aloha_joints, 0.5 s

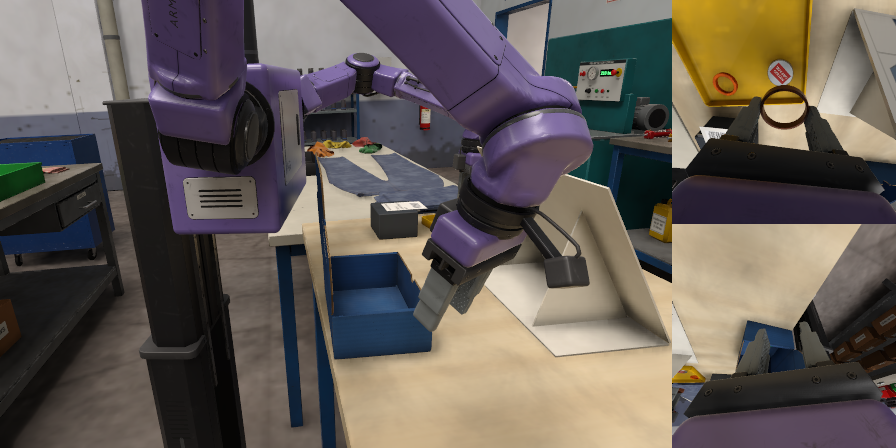R joints 169 36 -15 121 -4 -70 -116, 342 -341 174, -25 28 -93, -74 -67 0, 44. L joints 117 52 47 92 -46 -86 -118, 524 320 117, -7 0 -100, 12 -99 -1, 62. Torso joints 830. Base. Camera 256 -769 413, -7 95 -31, 100 6 -4
[2.041, 0.904, 0.824, 1.612, -0.803, -1.505, -2.052, 0.66, 2.954, 0.627, -0.269, 2.118, -0.067, -1.228, -2.026, 0.46, 0.830, 0.000, 0.000, 0.000]

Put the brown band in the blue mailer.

[2.184, 0.905, 0.782, 2.178, -0.882, -1.404, -1.569, 0.63, 2.952, 0.627, -0.267, 2.116, -0.068, -1.227, -2.026, 0.46, 0.829, 0.000, 0.000, 0.000]
